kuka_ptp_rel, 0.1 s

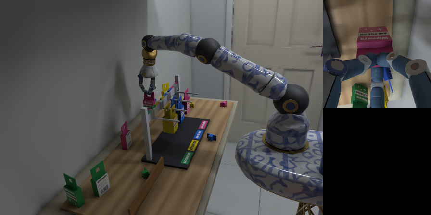R joints 3 57 -34 44 30 76 6, 693 -177 194, 14 -4 -99, 83 -54 14, 1, tips 0 -7 146, 6 3 146, -9 6 147. Torso joints 582. Base. Camera 147 926 673, 36 -83 -42, -93 -37 -7

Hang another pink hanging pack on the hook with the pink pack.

PTP_REL {A1 -0.01, A2 -0.02, A3 0.00, A4 0.05, A5 0.00, A6 -0.02, A7 -0.01}
GRIP(0.0)
